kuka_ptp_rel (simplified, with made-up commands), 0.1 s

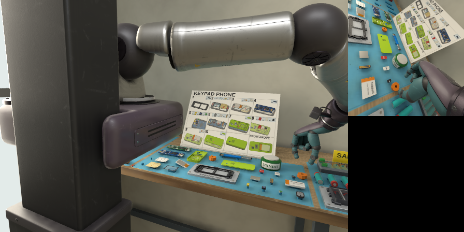R joints 79 86 62 58 -31 62 -89, 494 -389 873, 0 0 -100, 69 72 0, 23, tips 15 20 124, 15 73 125, 6 43 75, -10 40 66, -21 39 59. Torso joints 767. Base. Camera -334 -307 1130, 89 43 -17, 44 -90 2

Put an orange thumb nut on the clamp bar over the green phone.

PTP_REL {A1 0.04, A2 0.01, A3 0.14, A4 0.02, A5 -0.14, A6 0.06, A7 0.09}
GRIP(24.0)
